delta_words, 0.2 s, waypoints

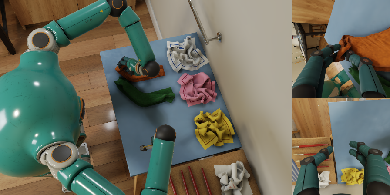R 115 1299 338, -1 100 0, -27 0 96, 40, tips 0 -29 145, 12 28 147, -12 28 147. L -45 1382 781, -54 71 45, 55 70 -45, 0, tips 0 8 145, 12 -8 147, -12 -7 148. Base. Camera 2180, 4 91 41, 100 -5 0

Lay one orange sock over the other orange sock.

R right 0 open 1t500499500i500501500m500500500 L right 2 up 2 near 1 tipnear 2 tipright 2 open 12t500511500i500489500m500488499 B500500500
